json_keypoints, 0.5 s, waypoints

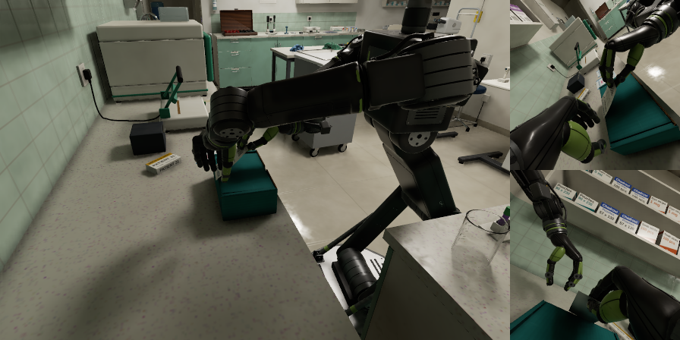R 509 160 146, 73 33 -59, 62 3 78, 0, tips 15 40 124, 20 51 125, 4 51 126, -12 49 120, -28 49 109. L 568 256 132, 5 -13 -99, -29 95 -14, 30, tips 15 -24 124, 21 -69 126, 4 -69 125, -12 -70 121, -27 -72 109. Base. Camera 556 831 464, -10 -86 -50, -99 11 0
{"right": {"points": [421.0, 119.8, 217.1, 502.7, 159.2, 137.9, 515.1, 159.8, 153.6], "thumb": [15.2, 40.2, 123.6], "index": [20.1, 51.2, 125.3], "middle": [4.1, 50.6, 125.6], "ring": [-12.5, 48.9, 120.4], "little": [-28.0, 49.2, 109.4]}, "left": {"points": [562.6, 271.7, 251.0, 561.2, 280.2, 128.7, 575.6, 232.8, 135.5], "thumb": [14.9, -24.2, 123.9], "index": [21.1, -69.0, 125.6], "middle": [4.1, -69.4, 125.3], "ring": [-12.5, -70.1, 121.5], "little": [-27.0, -71.9, 109.4]}, "base": [0.0, 0.0, 0.000]}

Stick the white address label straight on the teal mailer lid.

{"right": {"points": [397.2, 117.9, 180.4, 478.1, 157.4, 100.4, 490.7, 158.0, 116.0], "thumb": [16.3, 50.7, 119.4], "index": [19.9, 44.5, 122.7], "middle": [4.4, 45.8, 123.1], "ring": [-12.4, 48.7, 120.3], "little": [-27.8, 50.0, 109.4]}, "left": {"points": [562.9, 272.5, 251.1, 561.4, 280.9, 128.9, 575.8, 233.5, 135.6], "thumb": [15.1, -23.9, 124.0], "index": [21.1, -68.8, 125.2], "middle": [4.1, -69.2, 124.9], "ring": [-12.5, -70.2, 121.5], "little": [-27.1, -71.7, 109.4]}, "base": [-0.1, 0.0, 0.000]}
